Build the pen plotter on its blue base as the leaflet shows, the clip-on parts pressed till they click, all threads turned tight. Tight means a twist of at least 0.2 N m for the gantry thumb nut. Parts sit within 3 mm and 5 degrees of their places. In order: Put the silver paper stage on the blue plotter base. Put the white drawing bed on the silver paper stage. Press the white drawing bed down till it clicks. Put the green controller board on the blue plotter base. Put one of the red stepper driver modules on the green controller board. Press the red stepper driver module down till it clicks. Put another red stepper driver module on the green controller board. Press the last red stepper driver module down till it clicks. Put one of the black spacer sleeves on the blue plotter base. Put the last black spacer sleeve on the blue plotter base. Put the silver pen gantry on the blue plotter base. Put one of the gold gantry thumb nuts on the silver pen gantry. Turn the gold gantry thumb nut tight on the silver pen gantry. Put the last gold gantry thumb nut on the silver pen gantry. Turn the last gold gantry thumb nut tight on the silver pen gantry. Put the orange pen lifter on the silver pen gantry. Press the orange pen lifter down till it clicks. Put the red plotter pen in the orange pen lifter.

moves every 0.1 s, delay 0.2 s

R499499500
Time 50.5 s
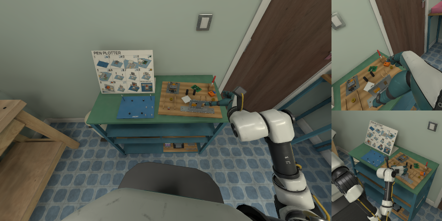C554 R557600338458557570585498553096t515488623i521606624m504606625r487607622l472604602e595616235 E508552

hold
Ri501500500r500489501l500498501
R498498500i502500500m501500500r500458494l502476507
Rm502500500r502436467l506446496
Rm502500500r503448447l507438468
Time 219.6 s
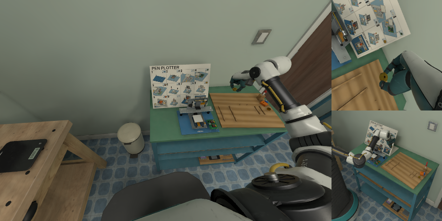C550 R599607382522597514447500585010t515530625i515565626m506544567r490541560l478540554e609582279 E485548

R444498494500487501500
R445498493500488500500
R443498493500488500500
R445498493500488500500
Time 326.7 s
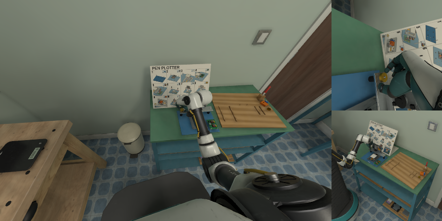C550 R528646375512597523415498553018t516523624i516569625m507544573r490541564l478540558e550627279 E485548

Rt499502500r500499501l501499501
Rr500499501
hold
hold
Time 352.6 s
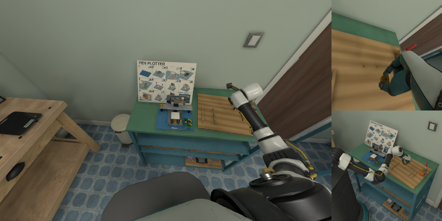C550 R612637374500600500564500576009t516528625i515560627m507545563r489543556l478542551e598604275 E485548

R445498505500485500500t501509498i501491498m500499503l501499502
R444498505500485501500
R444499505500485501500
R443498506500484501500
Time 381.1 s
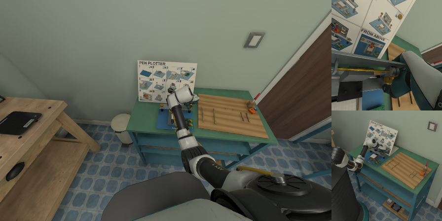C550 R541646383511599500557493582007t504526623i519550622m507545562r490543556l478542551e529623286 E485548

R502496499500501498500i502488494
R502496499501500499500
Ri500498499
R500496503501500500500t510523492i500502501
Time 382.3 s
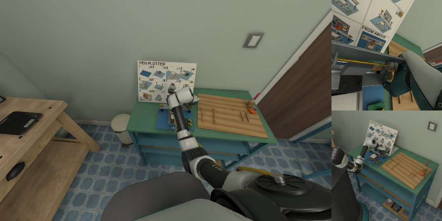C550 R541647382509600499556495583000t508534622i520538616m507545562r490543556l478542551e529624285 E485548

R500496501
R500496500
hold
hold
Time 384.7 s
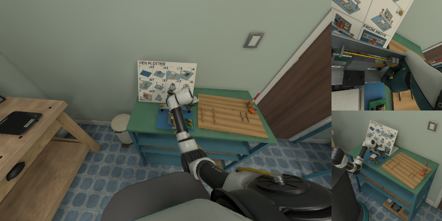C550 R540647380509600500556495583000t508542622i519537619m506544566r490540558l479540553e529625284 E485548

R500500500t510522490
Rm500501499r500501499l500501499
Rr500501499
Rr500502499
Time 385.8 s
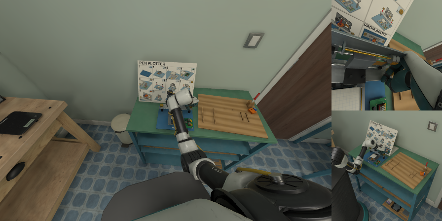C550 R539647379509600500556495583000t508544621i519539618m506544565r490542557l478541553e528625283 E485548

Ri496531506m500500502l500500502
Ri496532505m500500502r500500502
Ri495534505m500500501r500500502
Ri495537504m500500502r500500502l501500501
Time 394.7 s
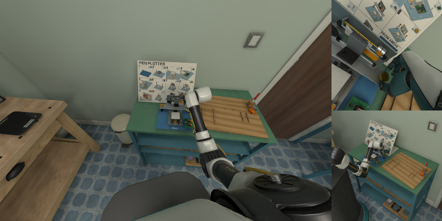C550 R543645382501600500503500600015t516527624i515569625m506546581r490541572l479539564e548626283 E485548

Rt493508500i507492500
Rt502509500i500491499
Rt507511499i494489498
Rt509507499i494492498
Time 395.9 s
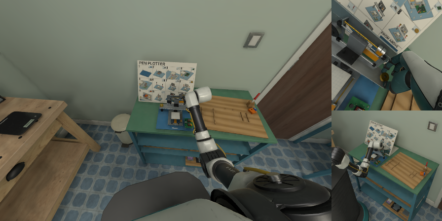C550 R543646382501600500503500600007t507533624i523563625m506545581r490541572l479539564e548626283 E485548

Rt505500500i496501500
Rt503498499i498503500
Rt502496499i499505500
Rt499497500i501504500
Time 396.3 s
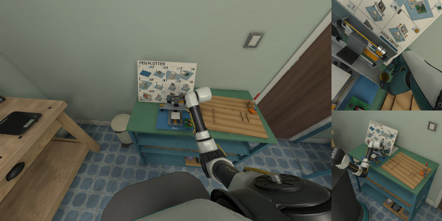C550 R543646382501600500503500600010t515530624i516565625m506545580r490541572l479539564e548626283 E485548

Rt493498500i507502500
Rt486503500i512498500
Rt484507500i514494500
Rt489509500i510492500
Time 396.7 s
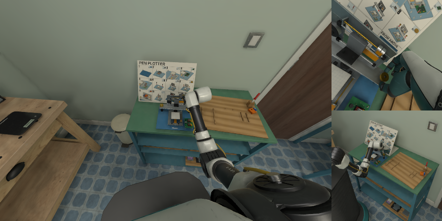C550 R543645382501600500503500600016t514527624i517569625m506546581r490541572l479539564e548626283 E485548

Rt498509500i503492499
Rt506510499i496490498
Rt509510499i494490498
Rt509506500i495493499
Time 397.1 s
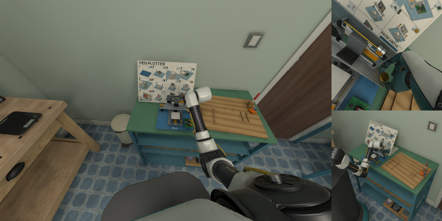C550 R543645382501600500503500600004t499535624i531562625m506545581r490541572l479539564e548626283 E485548

Ri496494498
Rt509505499i495495498
Rt510505498i494495497
Rt512505497i494495497
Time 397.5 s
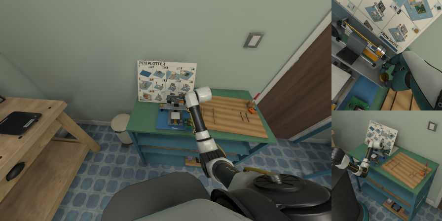C550 R543645382501600500503500600001t503536625i528560625m506545581r490541572l479539564e548626283 E485548

Rt512507497i494494497
Rt512508497i494493497
Rt510509497i494492497
Rt509510497i497491498
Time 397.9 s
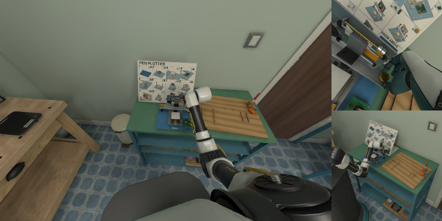C550 R543646382501600500503500600007t508532624i522563625m506545581r490541572l479539564e548626283 E485548

Rt504499500i498502500
Rt502496500i499505500
Rt500496500i499505500
Rt495497500i504503500
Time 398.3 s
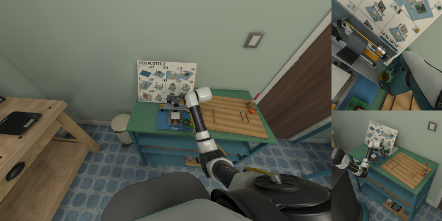C550 R543646382501600500503500600010t516530624i515565625m506545580r490541572l479539564e548626283 E485548

Rt488501500i510500500
Rt484506500i515495500
Rt486508500i513493500
Rt495509500i506492500
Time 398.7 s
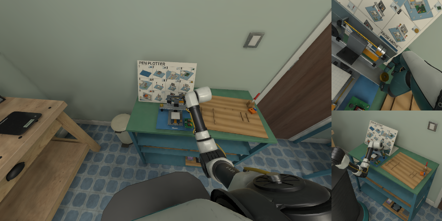C550 R543645382501600500503500600016t512527624i519569625m506545581r490541572l479539564e548626283 E485548

Rt503510499i498491498
Rt509511499i494489498
Rt509506499i494493498
Rt509505499
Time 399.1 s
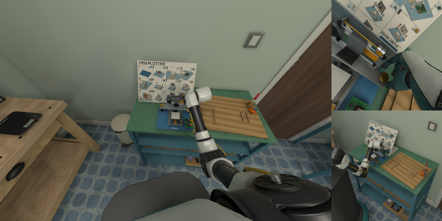C550 R543645382501600500503500600002t500536624i530560625m506545581r490541572l479539564e548626283 E485548

Rt509505499i495494498
Rt509505498i495494497
Rt510506498i494495497
Rt512507498i494494497
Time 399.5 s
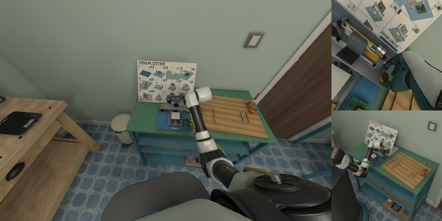C550 R543645382501600500503500600003t503535624i527560625m506545581r490541572l479539564e548626283 E485548

R500498499t512508498i494494498
Rt511509497i494492497
Rt509510497i496492498
Rt505500499i497501500
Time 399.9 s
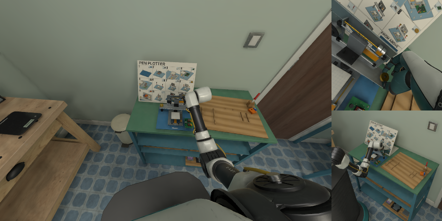C550 R543646382501600500503500600008t509532624i520564625m506545581r490541572l479539564e548626283 E485548

Rt503498499i499504500
Rt502496500i499505500
Rt498497500i502504500
Rt491500500i508501500
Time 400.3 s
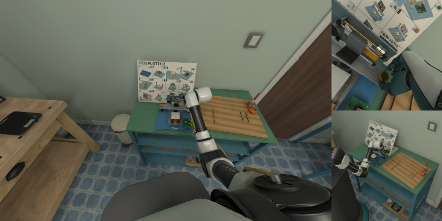C550 R543646382501600500503500600012t515529624i515566625m506545581r490541572l479539564e548626283 E485548

Rt485504500i513497500
Rt485508500i514493500
Rt491508500i508492500
Rt500509500i501491499
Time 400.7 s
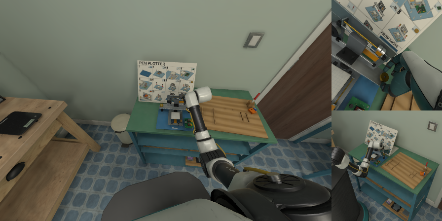C550 R543645382501600500503500600015t508528624i523568625m506545581r490541572l479539564e548625283 E485548

Rt507511499i495490498
Rt509510498i494490497
Rt509506499i495494498
Rt509505499
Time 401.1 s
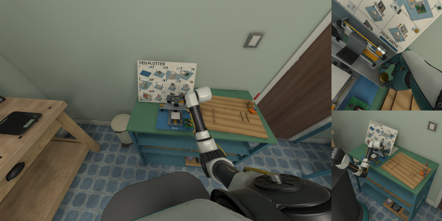C550 R543645382501600500503500600001t501537624i529560625m506545581r490541572l479539564e548625283 E485548

Rt510505499i495494497
Rt511505498i495494497
Rt512506498i494494497
Rt512507497i493493497
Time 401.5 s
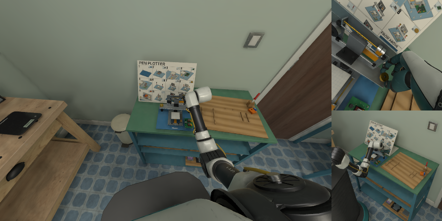C550 R543646382501600500503500600003t503535624i526561625m506545581r490541572l479539564e548626283 E485548

Rt511508497i493493497
Rt510509497
Rt509510498i498491498
Rt505498500i499502500
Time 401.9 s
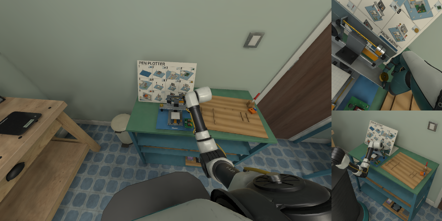C550 R543646382501600500503500600008t510532624i518564625m506545581r490541572l479539564e548625283 E485548

Rt504495500i499505500
Rt501495500i500505500
Rt494498500i505503500
Rt487502500i512499500
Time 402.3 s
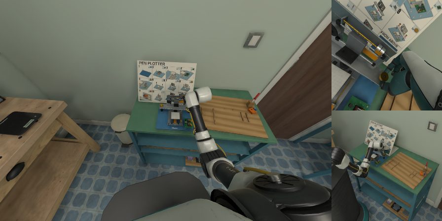C550 R543646382501600500503500600012t516529624i515567625m506545581r490541572l479539564e548626283 E485548

Rt484507500i515494500
Rt488509500i511492500
Rt497509499i504492499
Rt505510499i497490498
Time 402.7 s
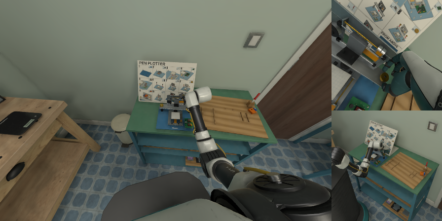C550 R543645382501600500503500600013t505529624i526568625m506545581r490541572l479539564e548625283 E485548

Rt508510499i494490498
Rt509506500i495493499
Ri495494498
Rt509505499i495495498
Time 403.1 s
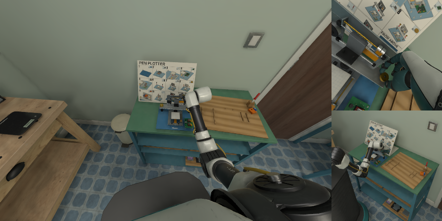C550 R543645382501600500503500600000t502538624i529559624m506545581r490541572l479539564e548625283 E485548

Rt510505498i495495497
Rt510506497i494494497
Rt511506497i494494497
Rt511508497i494493497
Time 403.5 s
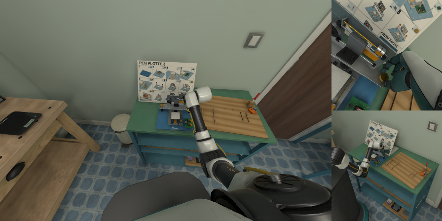C550 R543645382501600500503500600004t505535624i525561625m506545581r490541572l479539564e548625283 E485548

Rt510509497i494492497
Rt509510497i497492498
Rt504499500i497502500
Rt502496500i499505501
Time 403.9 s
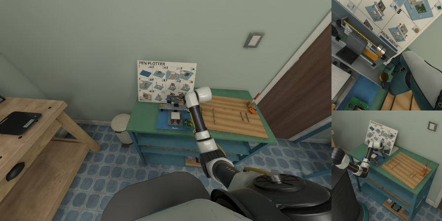C550 R543646382501600500503500600009t512531624i518564625m506545581r490541572l479539564e548625283 E485548

Rt501495500i499505500
Rt497497500i503504500
Rt490500500i510500500
Rt485505500i514496500
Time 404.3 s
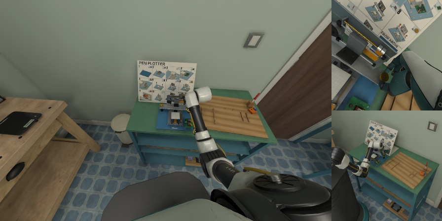C550 R543645382501600500503500600014t516528624i515568625m506546581r490541572l479539564e548626283 E485548

Rt485508500i513493500
Rt493509499i507492499
Rt501510499i499491499
Rt508511499i495490498
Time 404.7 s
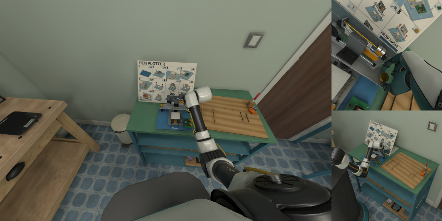C550 R543645382501600500503500600011t502530625i529566625m506545581r490541572l479539564e548625283 E485548

Rt509507500i494492498
Ri496494498
Rt509505499i496495498
Rt509505499i495495498
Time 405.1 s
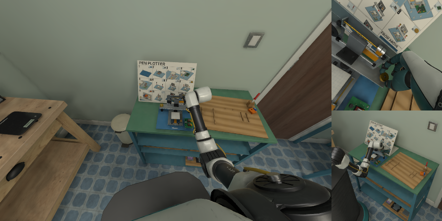C550 R543645382501600500503500600000t502537624i528559625m506545581r490541572l479539564e548625283 E485548

Rt511505498i494495497
Rt511505497i493495497
Rt512507497i494494497
Rt511508497i494493497
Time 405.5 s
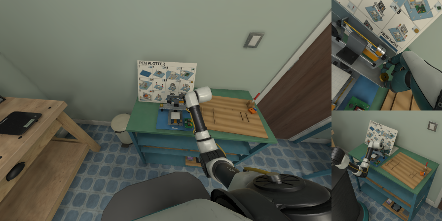C550 R543645382501600500503500600004t505535624i525562625m506545581r490541572l479539564e548625283 E485548

R499498499t510510497i496492498
Rt505500500i496501500
Rt503498500i498503501
Rt502496500i499505500
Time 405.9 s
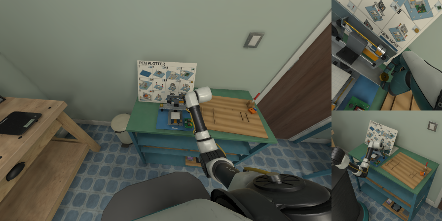C550 R543646382501600500503500600010t513531624i516564625m506545580r490541572l479539564e548625283 E485548

Rt499497500i501504500
Rt493499500i507502500
Rt487503500i513498500
Rt485507500i515494500
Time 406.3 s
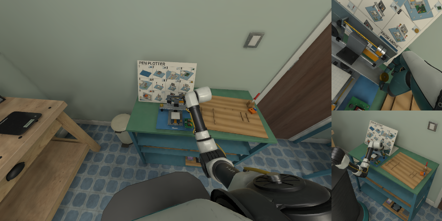C550 R543646382501600500503500600015t516527624i515568625m506546581r490541572l479539564e548625283 E485548

Rt490508500i510492500
Rt498509499i502492499
Rt505511499i495490498
Rt508511498i494490497
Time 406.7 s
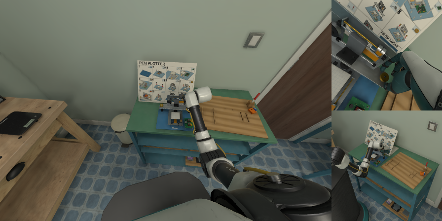C550 R543646382501600500503500600008t500532625i531564625m506545581r490541572l479539564e548625283 E485548

Rt508506499i495494498
Rt509505499
Rt509505499i495495498
Rt510505499i495495498
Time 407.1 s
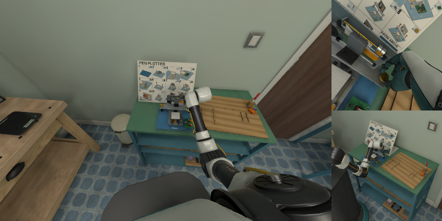C550 R543646382501600500503500600001t502537624i528559625m506545581r490541572l479539564e548626283 E485548

Rt511506498i494495497
Rt512507497i494494497
Rt512508497i494493497
Rt511509497i495492498
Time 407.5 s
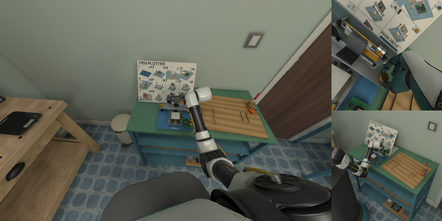C550 R543646382501600500503500600006t506533624i524562625m506545581r490541572l479539564e548625283 E485548

hold
Rt504500500i497502500
Rt502497500i498505500
Rt501496500i499505500
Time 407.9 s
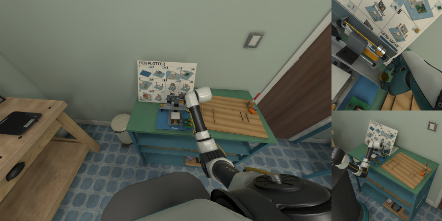C550 R543646382501600500503500600010t515530624i516564625m506545580r490541572l479539564e548626283 E485548

Rt495497500i504504500
Rt488501500i510500500
Rt484506500i515495500
Rt486508500i513493500
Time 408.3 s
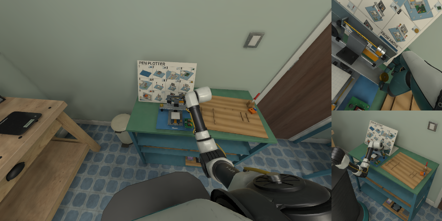C550 R543646382501600500503500600016t516527624i516569625m506546581r490541572l479539564e548625283 E485548

Rt495509499i506492499
Rt504510499i498491498
Rt509511499i494489498
Rt509506500i494493499
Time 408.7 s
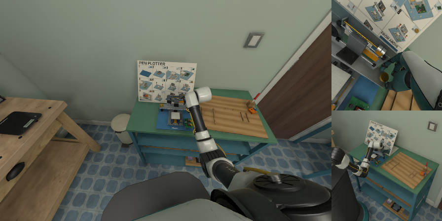C550 R543646382501600500503500600006t499533625i531563625m506545581r490541572l479539564e548625283 E485548

hold
Rt509505499i495495498
Rt510505498i495495497
Rt511506498i494495497
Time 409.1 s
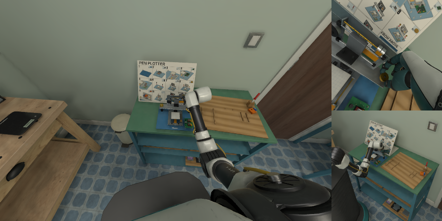C550 R543645382501600500503500600002t502536625i527560625m506545581r490541572l479539564e548625283 E485548

Rt512507497i494494497
Rt512508497i494494497
Rt512509497i495493498
hold
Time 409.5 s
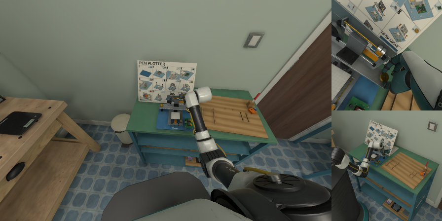C550 R543646382501600500503500600007t507532624i522563625m506545581r490541572l479539564e548625283 E485548

Rt505500500i497501500
R498498499t503497500i498504500
Rt503496500i499505500
Rt499497500i502504500
